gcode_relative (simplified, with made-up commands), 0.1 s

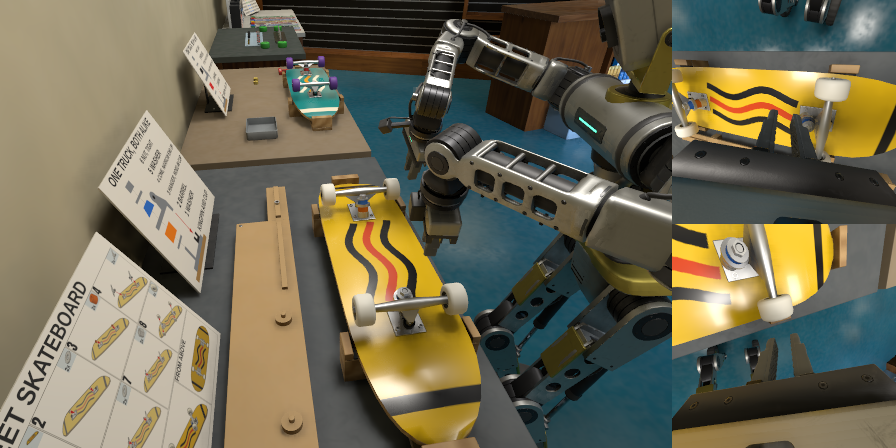R 425 -124 179, 9 -37 -92, 21 -90 38, 19. L 429 207 205, 0 -30 -95, 0 95 -30, 19. Base. Camera 563 810 645, 4 -83 -56, -100 -4 -1

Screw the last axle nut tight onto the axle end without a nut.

M100 (base) 0.0 0.0 1.6
